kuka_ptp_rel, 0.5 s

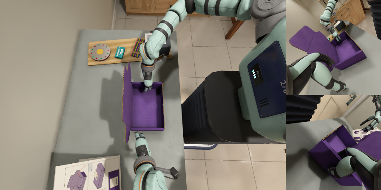R joints 50 51 -62 102 97 -62 -23, 428 -117 842, 7 -8 -99, 1 100 -8, 3, tips 13 34 103, 18 49 103, 3 50 102. L joints 56 71 -58 112 110 -57 -9, 443 185 952, 0 0 -100, -34 94 0, 60, tips 13 -3 105, 18 -75 105, 4 -76 105. Torso joints 285. Base. Camera 445 182 1533, 1 -33 -94, -100 -3 0

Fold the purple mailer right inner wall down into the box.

R: PTP_REL {A1 -0.40, A2 -0.92, A3 -0.58, A4 -1.10, A5 -1.53, A6 0.35, A7 0.06}
R: GRIP(6.3)
R: SET_thumb({thumb_x -6.2, thumb_y -29.3, thumb_z 15.9})
R: SET_index({index_x 2.5, index_y 21.1, index_z 10.2})
R: SET_middle({middle_x -1.1, middle_y 12.8, middle_z 5.7})
L: PTP_REL {A1 0.00, A2 -0.04, A3 0.00, A4 -0.08, A5 0.04, A6 -0.03, A7 -0.05}
L: GRIP(60.3)
